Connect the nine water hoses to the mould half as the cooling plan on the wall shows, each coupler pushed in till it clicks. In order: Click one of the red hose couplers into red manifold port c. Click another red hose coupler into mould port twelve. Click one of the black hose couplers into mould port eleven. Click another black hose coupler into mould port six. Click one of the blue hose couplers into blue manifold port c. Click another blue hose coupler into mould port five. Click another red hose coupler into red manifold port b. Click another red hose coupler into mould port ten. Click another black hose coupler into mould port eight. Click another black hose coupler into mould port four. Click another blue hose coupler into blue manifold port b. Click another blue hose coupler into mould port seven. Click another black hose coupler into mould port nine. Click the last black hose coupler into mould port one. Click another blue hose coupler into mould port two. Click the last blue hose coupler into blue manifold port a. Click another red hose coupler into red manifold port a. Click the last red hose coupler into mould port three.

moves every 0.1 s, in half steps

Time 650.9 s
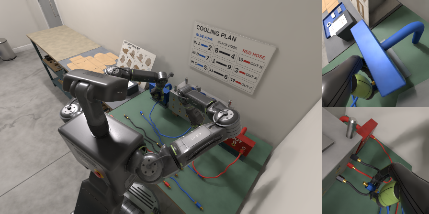C544 R551687415493599513571514431010t515533624i523559626m507557625r490543555l478542551e563617359 L505706490529594481566466433009t514465624i524439625m506442625r490457556l478458551e436636461

hold
hold
R509508509497502502500
R518516519495502506500e493510522
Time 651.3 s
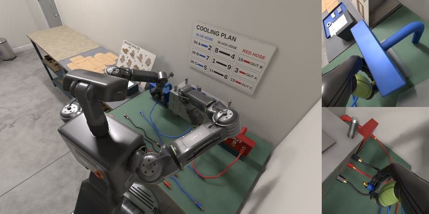C544 R552688415492599512570514430010t515533624i523559626m507557625r490543555l478542551e563618359 L505705490529594481566466433009t514465624i525439625m506442625r490457556l478458551e436636461

R527520528493502507500t503521493i498487496m499490496
R529520531493502507500t503524491i498486495m499489495
R532514531t503527489i498484494m499487494
R532508531t503528488i497482493m498486493
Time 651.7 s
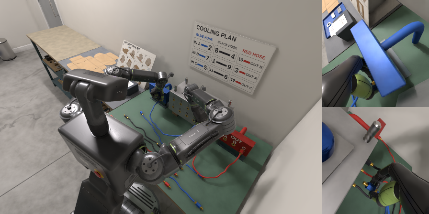C544 R559693423487599507569514429009t515534624i524559626m507557625r490543555l478542551e561621365 L505706490529594481566466433009t514465624i524439625m506442625r490457556l478458551e436636461

R527502528m498486493
R521500522500500500500
R514496517
R511496512
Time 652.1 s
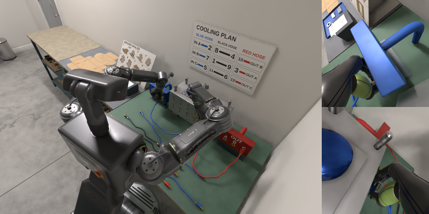C544 R563693427487599507568514428009t514534624i523559626m505557625r490543555l478542551e559623369 L505706490529594481566466433009t514465624i524439625m506442625r490457556l478458551e436636461

Rt504526490i498484494m500488494
R500498500t503520493i498487495m500490495
Rt503521493
hold
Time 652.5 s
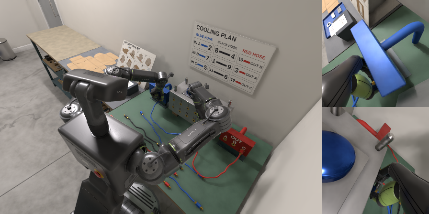C544 R564693428487599507569514429010t514533624i524559626m506557625r490543555l478542551e559623369 L505706490529594481566466433009t514465624i524439625m506442625r490457556l478458551e436636461

hold
R501496502500502500500
R502494503502504499500
R502494506502504499500t503523492i498486495m500489495
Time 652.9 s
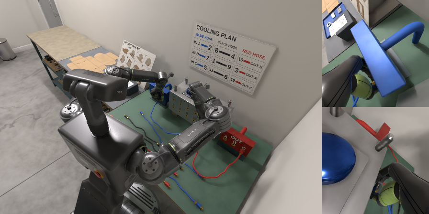C544 R564693428488599507567514427010t514533624i524559626m506557625r490543555l478542551e559623370 L505706490529594481566466433009t514465624i525439625m506442625r490457556l478458551e436636461

R505496507500504500500t504526490i497485494m499487494
R506496508500504500500t504528488i497483493m499486493
R504496509500506500500t505530487i497482493m499485492
R507496510
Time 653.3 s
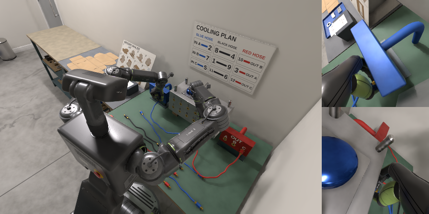C544 R565693429487599506564513425009t513534624i525559626m506557626r490543555l478542551e558624371 L505705490529594481566466433009t514465624i525439625m506442625r490457556l478458551e436636461

R508496511502504499500
R510496515
R511496516
R511496516
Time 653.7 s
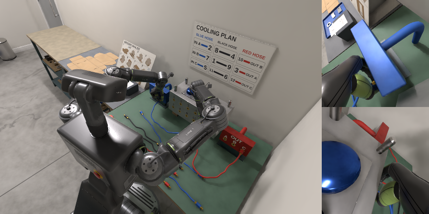C544 R566693430487599506563513424008t512534624i526558626m507558626r490543555l478542551e557625373 L505705490529594481566466433009t515465624i525439625m506442625r490457556l478458551e436636461

R508496514 L499498498
R508498514
hold
R503498508503496498500
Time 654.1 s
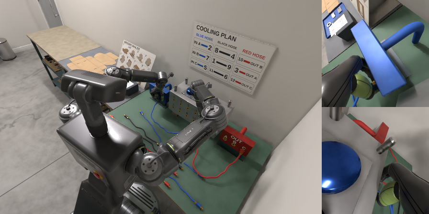C544 R566693430487599506563513423008t512534624i526558626m507558626r490543555l478542551e557625373 L505705490529594481566466433009t515465624i525439625m506442625r490457556l478458551e436636461

R498498501503492498500
R496498498503492498500
R496498498503496498500
R494498499
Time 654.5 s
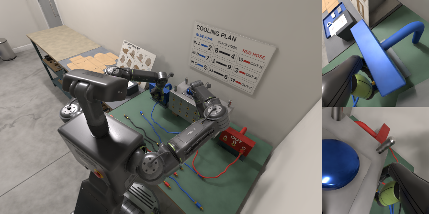C544 R566693430488599507566513426009t514534624i527558626m508558626r490543555l478542551e558624371 L505706490529594481566466433009t514465624i525439625m506442625r490457556l478458551e436636461

R496498501502498499500
hold
hold
R497498500500500500500
hold
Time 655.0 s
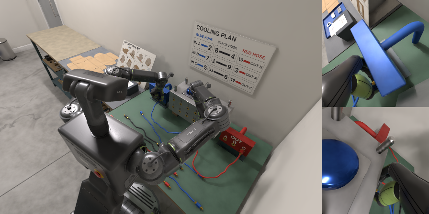C544 R566693430488599508566513426009t514534624i527558626m508558626r490543555l478542551e558624371 L505706490529594481566466433009t514465624i525439625m506442625r490457556l478458551e436636461

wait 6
Rt504529488i494483493 Li497514495
Rt503519493i495490496m498492495r500498502l501499502 Lt503483494i498508498m500508496r500501502l501501502
Rt502502499i498502499m499504499r500498504l501499503 Lt501499499i499499500m501496499r500501504l501503504
Rt501491500i499508499m500511499r500498509l501498508 Lt501510501i500493501m501489500r500502509l500501505
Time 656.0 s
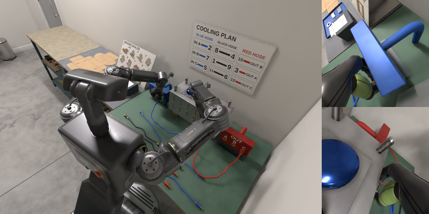C544 R566693430488599508566514426012t514534624i524561626m507560625r490541558l479541553e558624371 L505706490529594481566466433012t514466624i524437625m506440625r490458559l479460554e436636461

Rt501489500i499510499m500511500r500499506l500498504 Lt501511501i500492500m500488500r500501505l500501504
Rt501489501i500510500m499509501l500499502 Lt501512501i500493500m500490501
Rt500496501i500505500m499503501r500500502l500500502 Lt500505500i500497500m500497500r500500502l500500502
Ri500501500l500500502 Lt500501500r500501503l500500502
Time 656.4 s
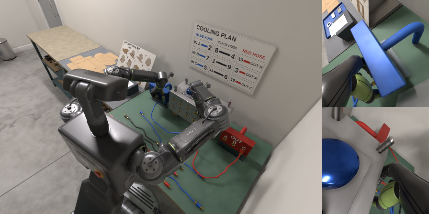C544 R566693430488599508566513426032t515523625i524571625m506570626r490541564l479540557e558624371 L505705491529594481566466433032t515477624i524430625m506429625r490459564l478460557e436636461

R496494498r500500502 L497494495r500500502
R491482491503500498500i500499500l500500501 L491480491502498499500i500501500m500501500r500500502
R489470484505500497500 L484462484504494499500r500500501l501500501
R487458475505502494500r500500501 L476444476506488501500
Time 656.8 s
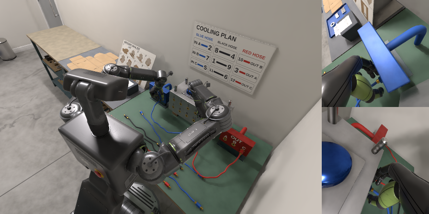C544 R564689428490599510566514426030t515524625i524569625m506570626r490541565l478540559e559621368 L503700489530594484568467435031t515476625i524431626m506431625r490460566l478460559e433633462

R488452469508502490500 L468432469508480504500l501501501
R492458464509502489500 L464426466507474510500
R498468462509504491500 L464428466506470513500
R503480469507504493500 L468438469505468514500
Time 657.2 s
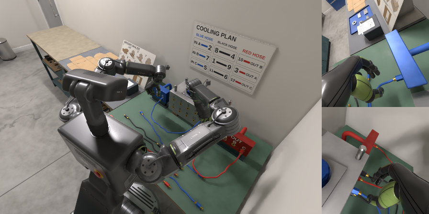C544 R564681421498599517565514426030t515524625i524569625m506570626r490541566l478540559e562616360 L496685482526596495582475448031t515476625i524431625m506431625r490460566l479461559e430624461

R502488479505502494500 L472448473503472515500
R501494487 L479462481501478512500e511468485
L484474487500484507500e511468485
L490484492e509482491
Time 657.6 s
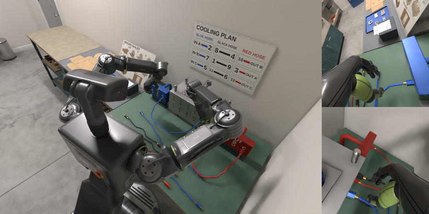C544 R564680419500598518565514426030t515524625i524569625m506570626r490541566l478540559e563615357 L492678479519598500590482461031t515476625i524431625m506431625r490460566l479461559e431616459

hold
L497498500500500500500
hold
R497498500 B500500498
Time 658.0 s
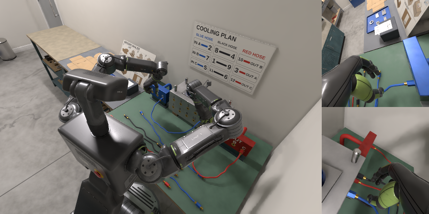C544 R564680419500598518565514426030t515524625i524569625m506570626r490541566l478540559e563615357 L491678479519598500590482461031t515476625i524431625m506431625r490460566l479461559e431616458

B498500487
B494500470
B490501455
B489501449
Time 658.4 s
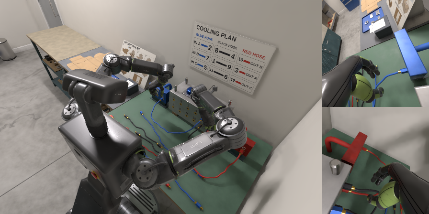C544 R569680405502598518558514419030t515524625i524569625m506570626r490541566l478540559e562615345 L502678471519598498586482453031t515476625i524431625m506431625r490460566l479461559e438616457

B490501453
B493500467
B497500486
L499502506
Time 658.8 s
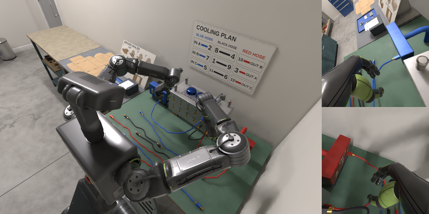C544 R571680392503598518551514415030t515524625i524569625m506570626r490541566l478540559e559615331 L510678464519598496582483446031t515476625i524431625m506431625r490460566l479461559e448616455

hold
hold
hold
R497496495 L497496495
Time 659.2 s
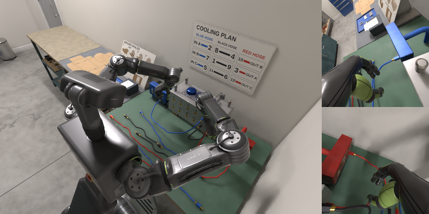C544 R571680393503598518551514415030t515524625i524569625m506570626r490541566l478540559e559615332 L510678464519598496582482446031t515476625i524431625m506431625r490460566l479461559e447616455

Re495490506
Re485472510
Re478458513
Re476456514
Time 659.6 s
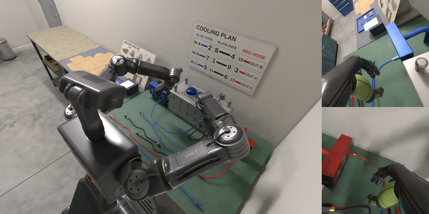C544 R571680393503598518551514415030t515524625i524569625m506570626r490541566l478540559e556609333 L510679464519598496582482446031t515476625i524431625m506431625r490460566l479461559e447616455

Re473456517
R497496500e471458518
Re478472513
hold
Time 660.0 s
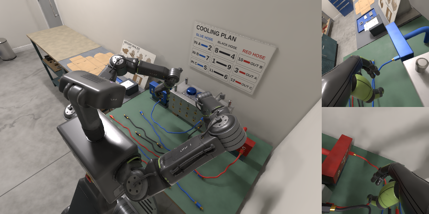C544 R571680393503598518551514415030t515524625i524569625m506570626r490541566l478540559e551601336 L510679464519598496582482446031t515476625i524431625m506431625r490460566l479461559e447616455

hold
R499496498
hold
L496498498
R486500490 L485496496500496500500
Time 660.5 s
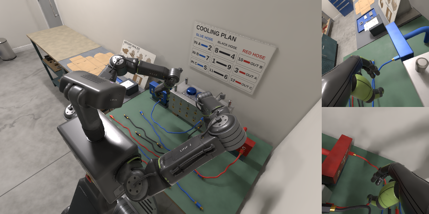C544 R571680393503598518551514415030t515524625i524569625m506570626r490541566l478540559e551600336 L510678464519598496582482446031t515476625i524431625m506431625r490460566l479461559e447616455

R472504481500504500500e512512486 L467496494500490500500e482488505
R457508469500508500500e523524477 L446496489501482502500e470476506
R447512459500512500500e522524475 L431498485501476502500e461478510
R436518450497516500500e512512482 L418502484501472502500e449486518
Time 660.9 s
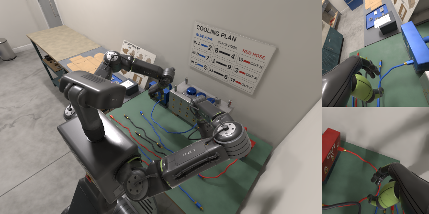C544 R563682387504598518547514413030t515524625i524569625m506570626r490541566l478540559e554603331 L500678463519598499588483456031t515476625i524431625m506431625r490460566l479461559e440612457

R425522445497522500500e505504489 L405508483501468504500
R419526444498528501500e501500494 L399512481501464504500
R418530443497532502500 L397516482501464504500
R421530443497534502500 L399520481501464504500
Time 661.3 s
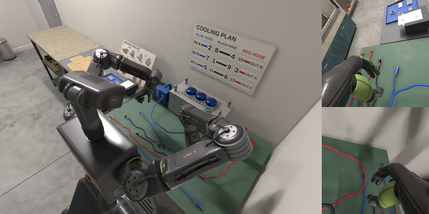C544 R545688373508599514526512404030t515524625i524569625m506570626r490541566l478540559e555604329 L477682459516599505597485483031t515476625i524431625m506431625r490460566l479461559e426611462

R426530447497536502500 L399522481501464504500
R431532451497538502500e510522508 L401526481498464504500
R434532451497538502500e517534503 L401530481498464504500
R439532455498536504500 L401532481499466506500
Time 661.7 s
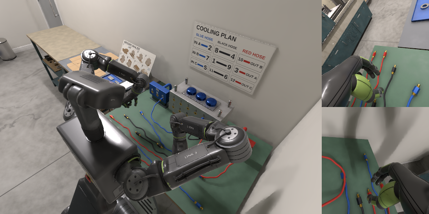C544 R530695362511599510499510400030t515524625i524569625m506570626r490541566l478540559e557608330 L455688455512599509599487509031t515476625i524431625m506431625r490460566l479461559e409614465

R443534457498536504500 L403532480501466504500
R447536459498536504500 L406536481501466504500
R450536464498536504500e518542497 L406540481498466504500
R454538466498536504500e520550493 L407542482498466504500
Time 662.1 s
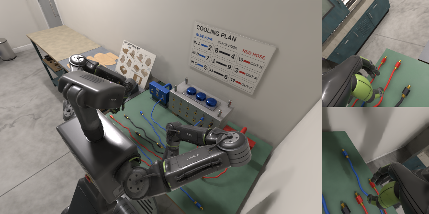C544 R519703354511599505472508404030t515524625i524569625m506570626r490541566l478540559e559615330 L434697452507599510594489534031t515476625i524431625m506431625r490460566l479461559e391622465

R461540469500536503500e517544493 L410544483498468504500e406558481
R466540473498536501500e515544490 L417548483500472503500e412570479
R470540475500534503500e516554484 L425548484500474503500e419566469
R476534480500528503500e515548480 L438544488500478503500e435552470
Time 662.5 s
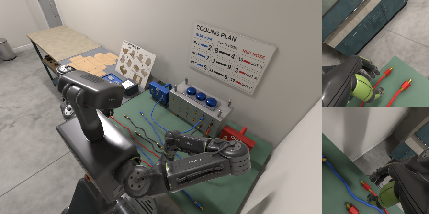C544 R512712349510599501448506415030t515524625i524569625m506570626r490541566l478540559e563625328 L417708449504599510585491553031t515476625i524431625m506431625r490460566l479461559e371635460

R484526484500522503500e509532484 L451540490500482503500e451538476
R491516491500514503500 L467532491500488503500e469526483
L477524494501492502500
R500500497 L487512495501494502500
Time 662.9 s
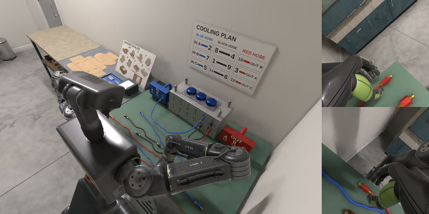C544 R510715348509600500441505420030t515524625i524569625m506570626r490541566l478540559e564630326 L410714448501599511580492560031t515476625i524431625m506431625r490460566l479461559e363641456

hold
L498498497500500500500
hold
L500498497
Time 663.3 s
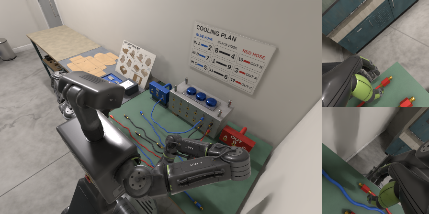C544 R510715348509600500441505419030t515524625i524569625m506570626r490541566l478540559e564630326 L410715448501599511579493560031t515476625i524431625m506431625r490460566l479461559e362642455

hold
hold
R502500496
hold
hold
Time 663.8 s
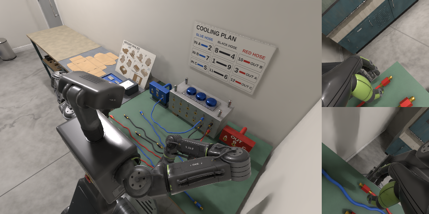C544 R510715347509600500441505419030t515524625i524569625m506570626r490541566l478540559e564630325 L410715448501599511579493560031t515476625i524431625m506431625r490460566l479461559e362642455

hold
R500512493502500499500e504516495 L496512501
R500526490e508538487 L491526501500498500500
R499536491 L493534500
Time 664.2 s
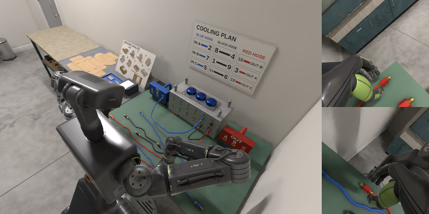C544 R510718347510600501441506419030t515524625i524569625m506570626r490541566l478540559e565633324 L409718449501599510579493561031t515476625i524431625m506431625r490460566l479461559e362642455

R499540496 L496536498
R500534497 L499532498
R500524497e503526498 L500524497e507510503
L500512497
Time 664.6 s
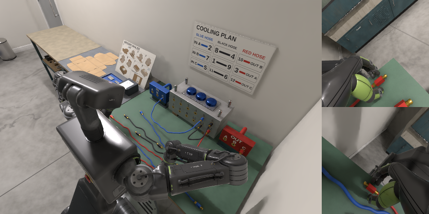C544 R510725346509600500441505419029t515524625i524569625m506568624r490541566l478540559e565639325 L408725449501599510579493561030t515476625i524431625m506431624r490460566l479461559e365643457

R500508500502502499500
hold
R502508503m500504502 Li500498500m500498502
Rt500507500i500497501m500498502 Lt500494500i500504501m500502502
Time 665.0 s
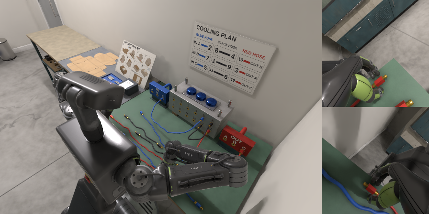C544 R510725346509600500441505420028t515524625i524568625m506567624r490541566l478540559e565640325 L408725448500599510579493561029t515476625i524432625m506432624r490460566l479461559e365644457

R502506503 Li500504500m500503501
Rt500507499i500496500 L503504500i500504500
R505506504t500506500i500494500m500496501 Lt500495500i500507500m500504501
Rt500505500i500494500 Lt499495500i500505500
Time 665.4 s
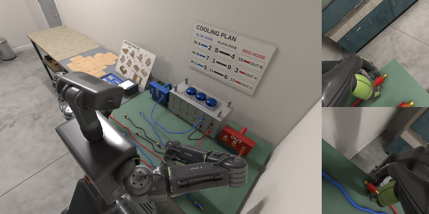C544 R510724345509600500441505420018t515531625i524565626m506565625r490541566l478540559e565640325 L408725448500600510579494561020t516470625i524436626m507435624r490460566l479461559e364644457

Rt500499500i500499500m500496501 Lt499498500i499506500m500504501
Rt500499499m500496500 Lt500500499i499501499m500505500
Rt500504499i499496499m499500500 Lm500505500
Rt501516496i498491498m500497499r500500499 Lt500497499i499504499m499500500
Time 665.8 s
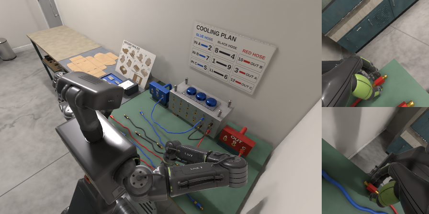C544 R510724346509600500441505420017t515530625i524564626m506561625r490541566l478540559e565640325 L408725448500600510579494561017t515470625i524437626m507439625r490460566l479461559e364644457

Rt502526491i498486496m499492497r500500497l501500498 L504504502t501485496i499509498m499502499r500500498l500500499
Rt504532487i497482494m500488495 Lt502474492i498513497m499507497r500500497l500500497
Rt503530487i497482494m499487494r500500497l501500497 Lt503468487i498517494m499512494
Rr500500497 Lt503471488r500500497
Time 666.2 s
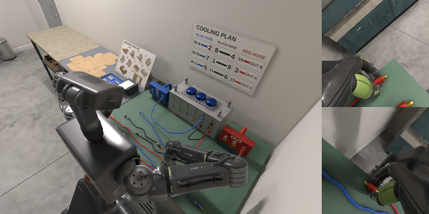C544 R510724346509600500441505420012t515535624i524563626m506561625r490541564l479540557e565640325 L408725448500599510579493561013t515467624i524438626m506440625r490460564l479461558e364644457

R502506503l500500498 Lm500513494r500500497l501499498
Rr500500497l500500498 Lt504473488i496516494l501499498
R500500500500500500500 Li496516494r500500497l501499498
Rr500500497l500501498 Lr500500497l500500498
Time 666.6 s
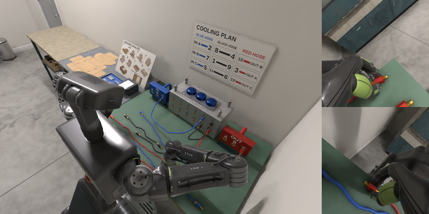C544 R510724346509600500441505420012t514535624i523562626m505561624r490540560l479540554e565640325 L408725448501599510579493561010t515465624i524439626m506441624r490460561l479460555e364644457

hold
Rt505528487r500501497l500501498 Li497517494r500499497l500500498
hold
hold
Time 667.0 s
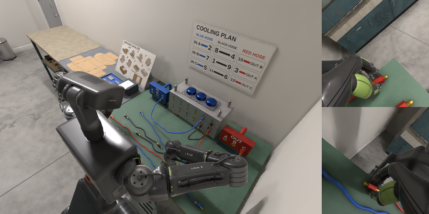C544 R510725346509600500441505420009t514536624i523561626m505560624r490541557l479541552e565640325 L408725448501599510579493561010t515465624i525440626m506441624r490459558l479460553e364644457

Rr499501499l500501499 Lt504472488m499512495r499499499l500499499
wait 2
Rt503522491i498488496m500491496r500501499 Lm499513495r500499499l500499499
Rt501508498i499496499m500497499r501500500
Rt500499500i500501500m500501500
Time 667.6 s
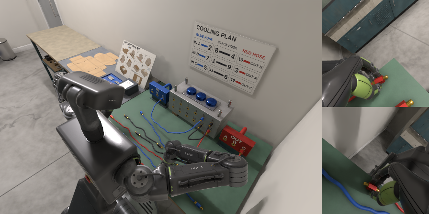C544 R510725346509600500440505420010t514535624i523561626m505560624r490542556l478542551e565640325 L408725448501599510579493561010t515465624i525440626m506441624r490458556l478458551e364644457

Rt500497500i500503500m500503500r500499500
Rt500496499i500506500m500505500
Rt501490500i500510500m500511501r499500503l500499501
Ri500510500m501509501r500499504l501497503
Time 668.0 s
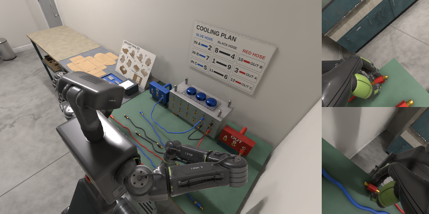C544 R510725346509600500440505420020t514530624i523566625m505565624r490541557l478542551e565640325 L408725448501599510579493561010t515465624i525440626m506441624r490458556l478458551e364644457

Rt501494501i501508500r500501505l501498504
Ri501505500m501505501r500499506l500500505
Ri500502500m501505501l500500505
R499498498i500498500m501505501
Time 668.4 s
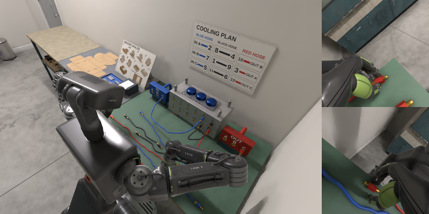C544 R510724346509600500440505420033t515524625i524574625m506570624r490540564l478540557e565640325 L408725448501599510579493561010t515465624i525440626m506441624r490458556l478458551e364644457

R500488500503500500500i500496500m501505502r500500502
R502478503i500496500l500500501
R502468506i500497500m500497500
R500462507m500495499r500500501
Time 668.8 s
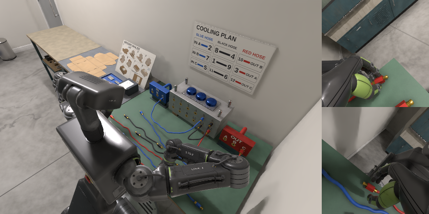C544 R510720347509600501440506420033t515524625i524570625m507574626r490540565l478539559e565637323 L408725448501599510579493561010t515465624i525440626m506441624r490458556l478458551e364644457

R500466507
R502476506
R501486504
hold
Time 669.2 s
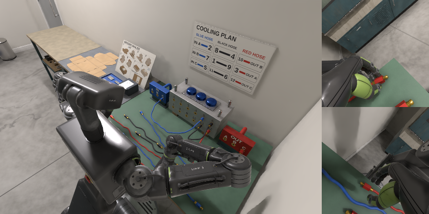C544 R510715348509600501441506420030t515524625i524569625m507570625r490540566l478539559e565634323 L408725448501599510579493561010t515465624i525440626m506441624r490458556l478458551e364644457

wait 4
R500500500
hold
R500500500
hold
hold
R495504493500490500500
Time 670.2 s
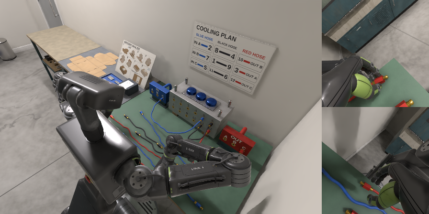C544 R510715348509600501441506420030t515524625i524569625m507570625r490540566l478539559e565634323 L408725448501599510579493561010t515465624i525440626m506441624r490458556l478458551e364644457

R490510490500482500500
R489518488500482500500
R494524492500488500500
R498530497500494500500
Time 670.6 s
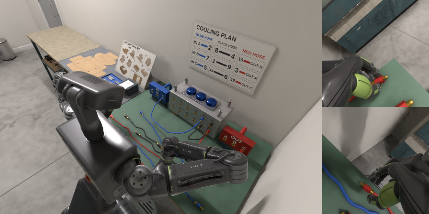C544 R509719346509600502450506413030t515524625i524569625m507570625r490540566l478539559e565637327 L408725448501599510579493561010t515465624i525440626m506441624r490458556l478458551e364644457

R499534498
R499528498
R499520498
R500510500
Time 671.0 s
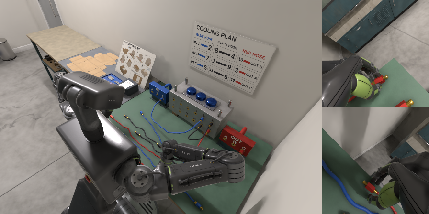C544 R508725346509600502451506413029t515524625i524568625m507569624r490540566l478539559e565641329 L408725448501599510579493561010t515465624i525440626m506441624r490458556l478458551e364644457

Rm499501501
R502508503502500499500m499501502
Ri500502501
Rt500507500i500497501m500498502
R502506503i500496500m500497501
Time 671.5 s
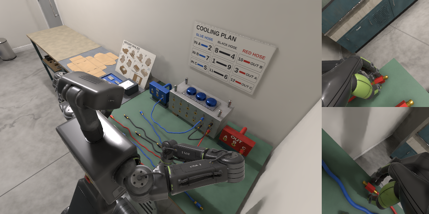C544 R508725346509600501451505413027t515525625i524568625m506568624r490540566l478539559e565641329 L408725448501599510579493561010t515465624i525440626m506441624r490458556l478458551e364644457

R502506503t500507500i500495500m500497501
Rt500506500i500494500m500496501
Rt500506500i500495500
Rt500501500i500500499m500496501
